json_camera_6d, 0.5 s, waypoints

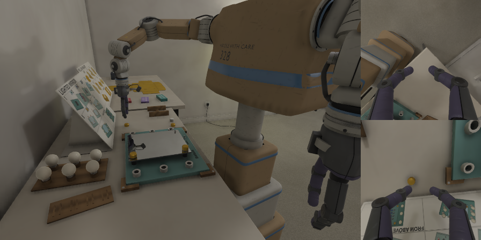R -275 -33 944, 0 92 39, 12 39 -92, 35, tips 0 -26 146, 0 26 147. L 225 147 310, -1 92 39, -44 35 -83, 30, tips 0 24 146, 0 -23 147. Base. Camera 425, 1 -92 -39
{"right": {"position": [-0.275, -0.033, 0.944], "rotation": [0.993, -0.042, 0.108, 0.115, 0.386, -0.915], "gripper": 0.035, "thumb": [0.000, -0.026, 0.146], "index": [0.000, 0.026, 0.147]}, "left": {"position": [0.225, 0.147, 0.310], "rotation": [0.898, 0.179, -0.401, -0.439, 0.348, -0.828], "gripper": 0.030, "thumb": [0.000, 0.024, 0.146], "index": [0.000, -0.023, 0.147]}, "base": [0.000, 0.000, 0.000]}

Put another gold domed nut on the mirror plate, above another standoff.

{"right": {"position": [-0.286, -0.022, 0.981], "rotation": [0.961, -0.104, 0.255, 0.276, 0.378, -0.884], "gripper": 0.036, "thumb": [0.000, -0.026, 0.146], "index": [0.000, 0.026, 0.147]}, "left": {"position": [0.225, 0.147, 0.309], "rotation": [0.898, 0.178, -0.401, -0.439, 0.348, -0.828], "gripper": 0.030, "thumb": [0.000, 0.025, 0.146], "index": [0.000, -0.023, 0.147]}, "base": [0.000, 0.000, 0.001]}
